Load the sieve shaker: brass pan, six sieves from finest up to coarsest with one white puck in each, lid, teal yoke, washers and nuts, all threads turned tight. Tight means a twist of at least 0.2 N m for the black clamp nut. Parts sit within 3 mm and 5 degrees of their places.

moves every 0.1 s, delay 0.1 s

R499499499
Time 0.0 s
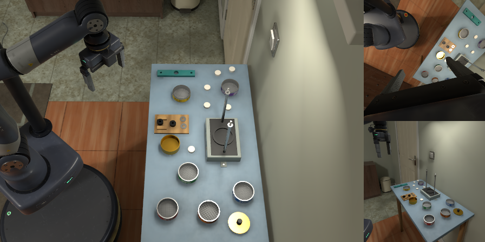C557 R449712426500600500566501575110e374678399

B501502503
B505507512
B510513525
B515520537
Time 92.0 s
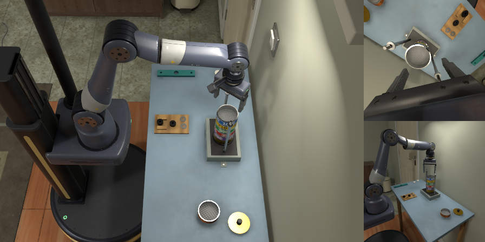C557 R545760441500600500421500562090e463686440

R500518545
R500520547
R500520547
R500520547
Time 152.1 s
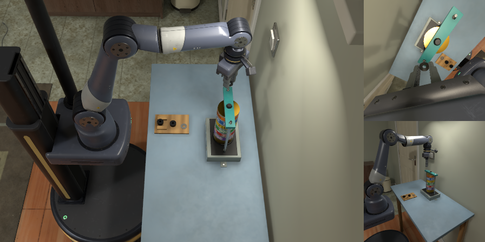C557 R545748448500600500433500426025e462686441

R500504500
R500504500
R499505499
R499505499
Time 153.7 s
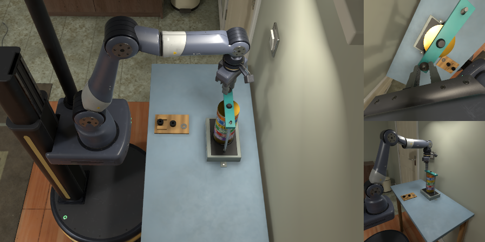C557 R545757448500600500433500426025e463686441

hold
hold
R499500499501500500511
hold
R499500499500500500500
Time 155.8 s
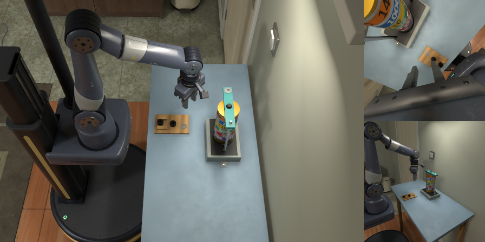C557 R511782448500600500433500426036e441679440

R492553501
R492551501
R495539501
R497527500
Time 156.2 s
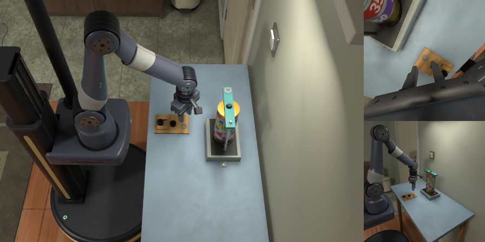C557 R507805448499600500433500426036e454683442

R499514499
R500504499
hold
hold
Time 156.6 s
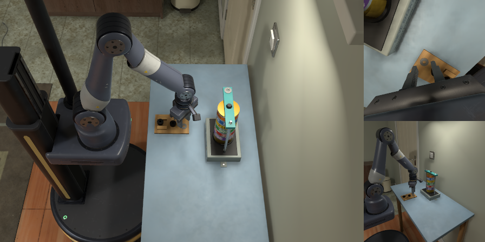C557 R507810448500600500433500426036e457684442

R500500500
R500501500
R500503499
R499504499
R499504499
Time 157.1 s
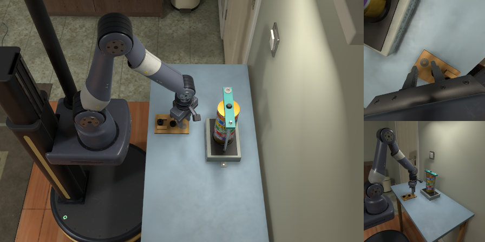C557 R507811448500600500433500426036e458685442

R500504499
R500505499
R500505500
R499505500
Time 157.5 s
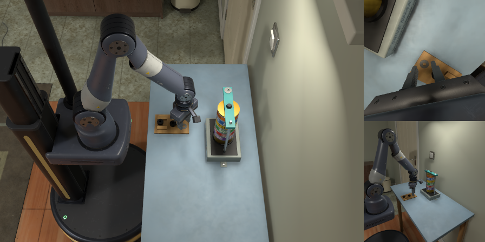C557 R507814448500600500433500426036e460685442

R499505500
R499505499
R500504499
R500505499
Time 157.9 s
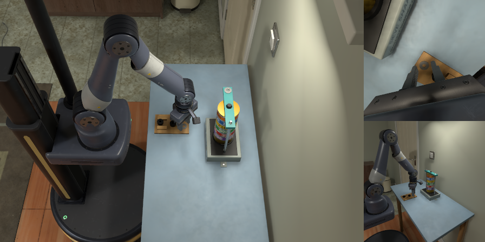C557 R507816448500600500433500426036e462686443

R500505500
R499504500
hold
R499500500
hold
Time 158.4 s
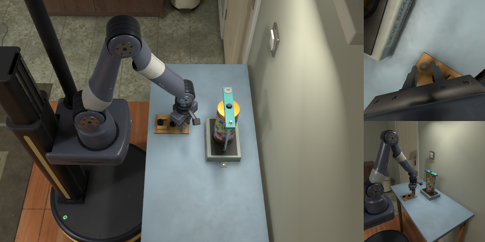C557 R507817448500600500433500425036e464687443

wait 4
R499500500500500500480
hold
R500500500
hold
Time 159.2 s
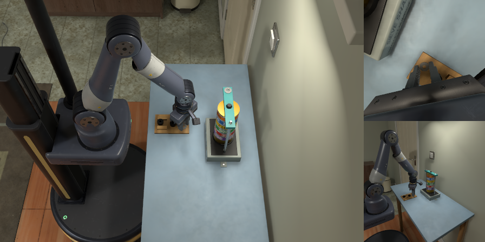C557 R507817448500600500433500425024e464687443

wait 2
R500497499
R500489499
R500477500
R500463500
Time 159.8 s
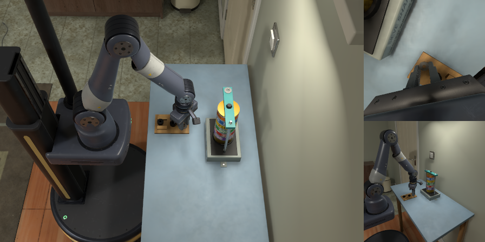C557 R507814448500600500433500426024e459685442

R500453499
R501448498
R504447496500501500500
R508448492
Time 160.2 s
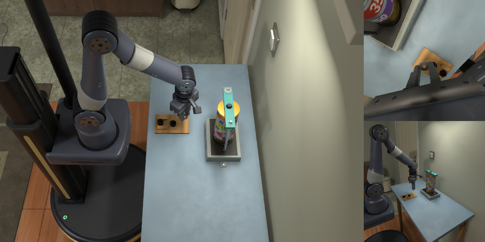C557 R508793448500600500433500426024e442679440

R513452487500502501500
R519454482500503501500
R523458478500503500500
R527462474500503500500
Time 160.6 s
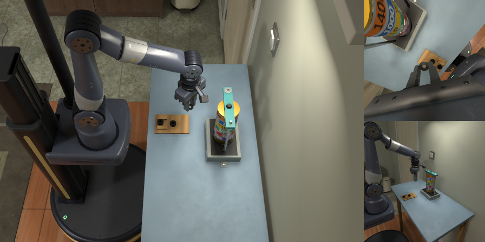C557 R514771442500600500431500428024e438679438

R530465472500503500500
R532467470500504500500
R533468470500504500500
R532469470499504500500
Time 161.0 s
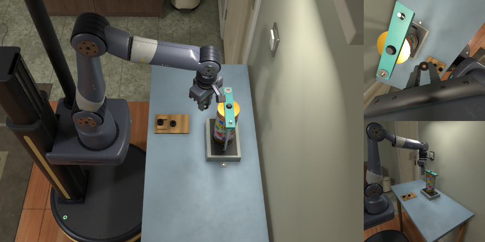C557 R528756429500600501427501432024e447681436

R531469471499504500500
R529471473500504500500
R525477476500503500500
R517490484500502500500
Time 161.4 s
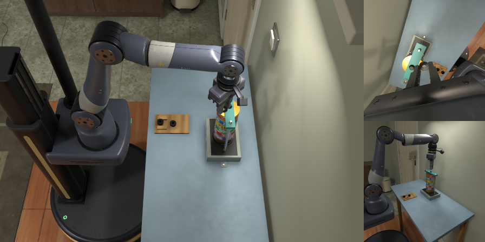C557 R541742417500600501423500436024e460685431

R510503491
R504510496
R500511499
R499506500
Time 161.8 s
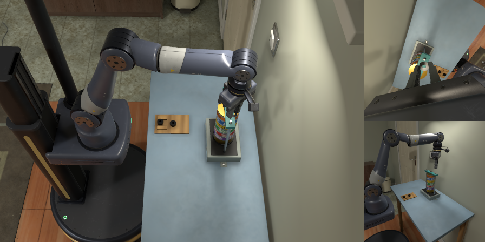C557 R545744414499600501422500437024e463687430

hold
R499500500
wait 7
R498500500
R498502501
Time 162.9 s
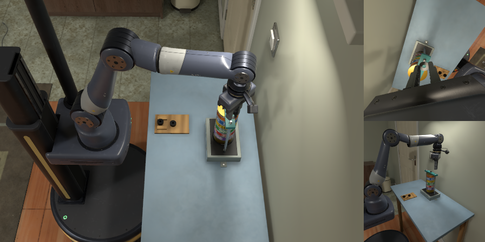C557 R545745414500600500422500437024e462686430

R499503501
R499504501
R499505500
R499505500
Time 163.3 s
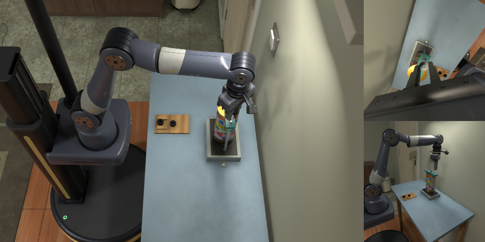C557 R544747415500600500422500437024e462686430

R499505499
R500505499
R500505500
R499505500
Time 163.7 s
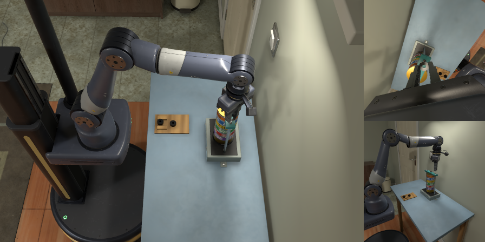C557 R545749414500600500422500437024e462686430

R499505500
R499505500
R499505500
R499505500
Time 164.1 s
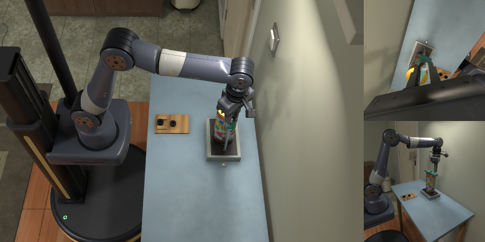C557 R545752414500600500422500437024e462687430

R499505499
R499505499
R499505500
R499505500
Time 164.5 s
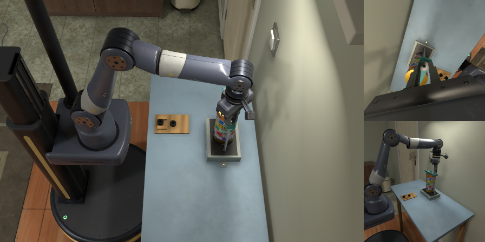C557 R544754414500600500422500437024e463687430

R499505500
R499505500
R499504500
hold
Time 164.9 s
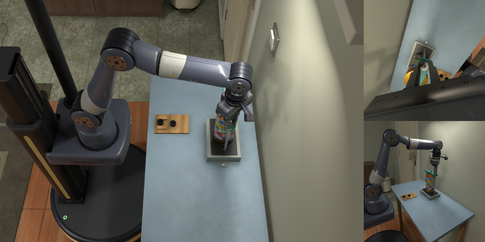C557 R544757414500600500422500437024e463687430

hold
R500501499500500500512
hold
hold
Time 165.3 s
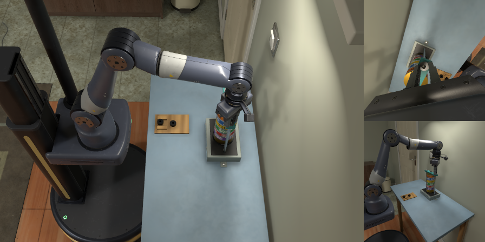C557 R545757414500600500422500437032e463687430

hold
R499498500
R498491500
R495484504500499499500
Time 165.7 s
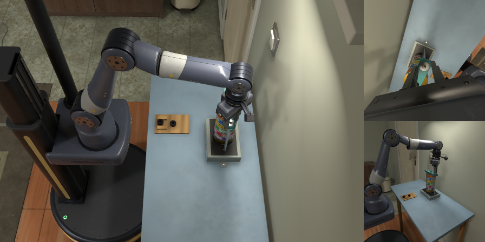C557 R544755414500600500422500437036e463687430

R487485512500496500500
R478490520500493500500
R469496527500491500500
R463504532500489500500
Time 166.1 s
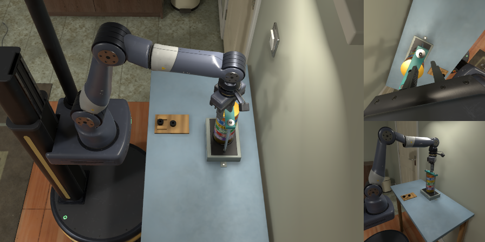C557 R536751423500600500429500430036e453682434

R462514532500487500500
R464524528500487500500
R469533522500488500500
R473539517501488500500
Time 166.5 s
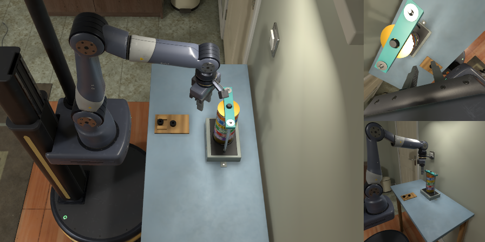C557 R520762435501600499444500417036e440679437

R474542516501488501500
R473542515500488500500
R473542515500488500500
R475541515500489500500
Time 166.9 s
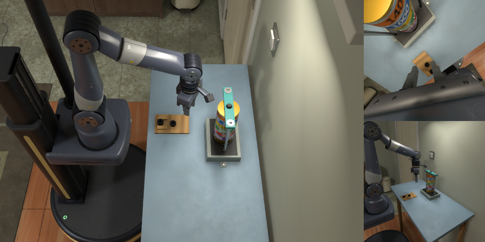C557 R509780442500600500460500408036e437678438

R474543516500489500500
R475543515501489500500
R478542512501490500500
R483537509500492500500
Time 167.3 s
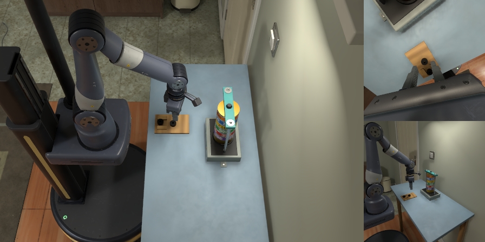C557 R498800449500600500475500403036e442679440

R491529505
R497517502
R499508500
hold
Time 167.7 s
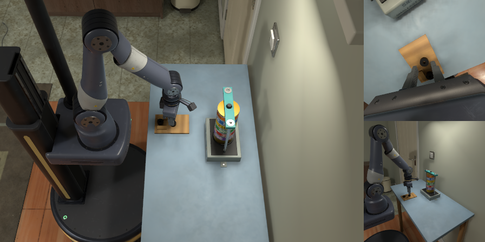C557 R496809450500600500479500402036e448681442

hold
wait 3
R501499499
hold
hold
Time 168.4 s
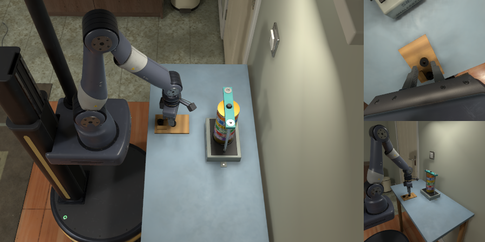C557 R496808450500600500479500402036e448681442

R500504500
R500509499
R499514499
R499516499
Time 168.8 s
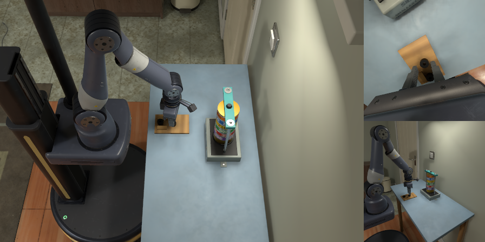C557 R496811450500600500479500402036e452682443

R500513500
R500507500
R500503500
hold
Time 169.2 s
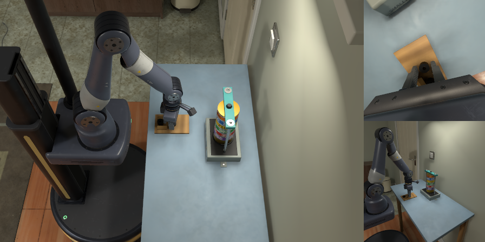C557 R496816450500600500479500402036e456684444

hold
hold
R500499499500500500481
hold
hold
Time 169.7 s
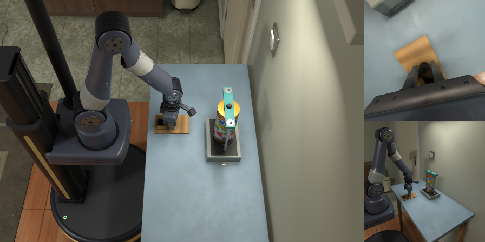C557 R496816450500600500479500402027e456684444

hold
hold
hold
R499496500
R499487500
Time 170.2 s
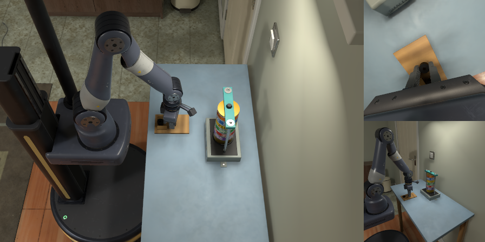C557 R496816450500600500479500402025e456684443

R500474499
R500459499
R500449499
R502446498
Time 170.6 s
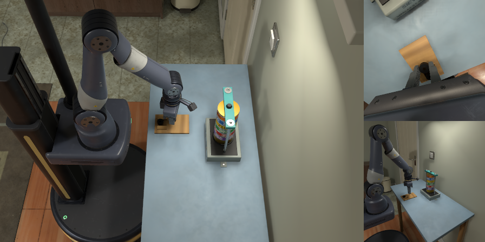C557 R496802450500600500479500402025e440679441

R507447494500501501500
R513450490500502501500
R521453485500503500500
R527459479500504500500
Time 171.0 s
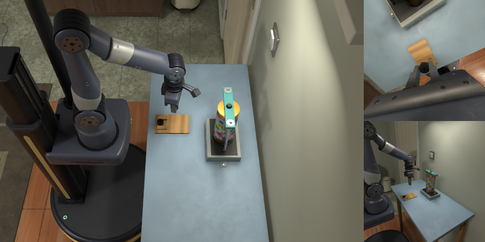C557 R500779447500600500477500403025e428678438

R533464475500505500500
R537471473500506500500
R540474470500506500500
R539476470499506500500
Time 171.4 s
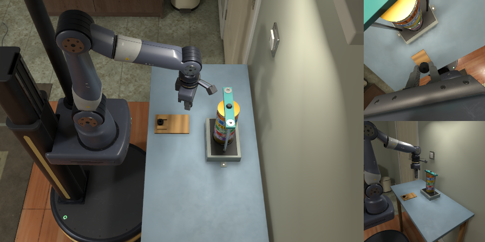C557 R515764436500600501469501405025e438679437

R539476470499506500500
R539476470500506500500
R538477471500506500500
R537478472499506500500
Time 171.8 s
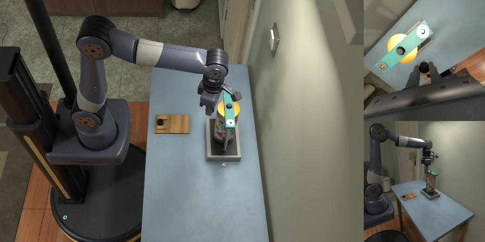C557 R533753423500600501460500408025e453682434

R530484477499505499500
R520495485500503499500
R510505492
R504512497
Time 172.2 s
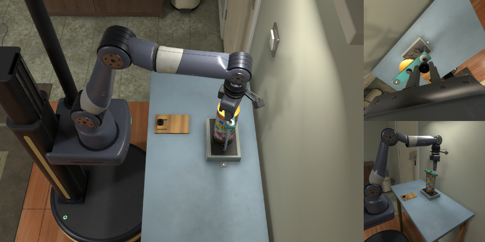C557 R544748414500600500455500411025e462686430

R500511499
R499505500
hold
hold
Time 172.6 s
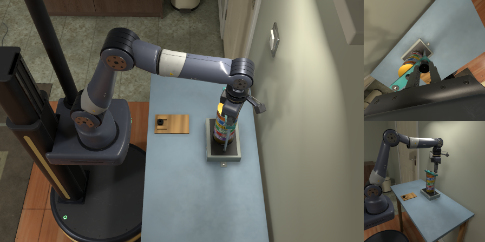C557 R545752414500600500455500411025e463687430

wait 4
R498499500
hold
hold
hold
R499500500
R499502500
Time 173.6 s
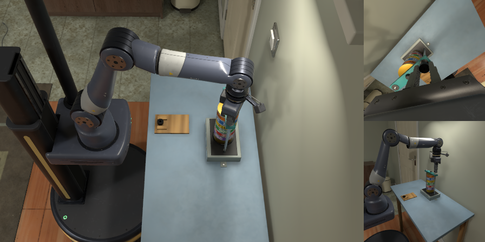C557 R545752414500600500455500411025e462686430

R499503500
R499504500
R499504500
R499504500
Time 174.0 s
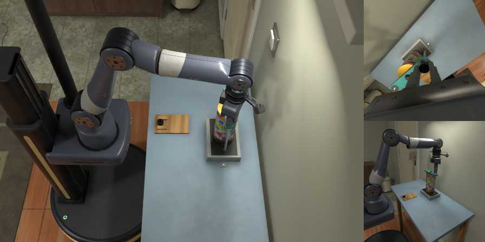C557 R545753414500600500455500411025e462686430

R499503500
R499499500
hold
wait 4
R499499500500523500500
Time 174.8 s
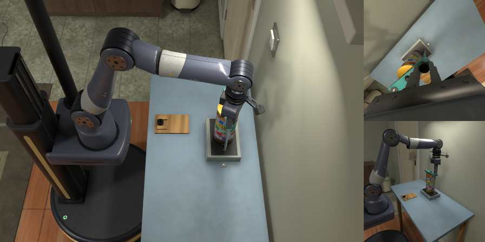C557 R545754414500600500455500411025e462687430

R499499500500547500500
R499499499501555500500
R499499499501553500500
R499499499500555500500
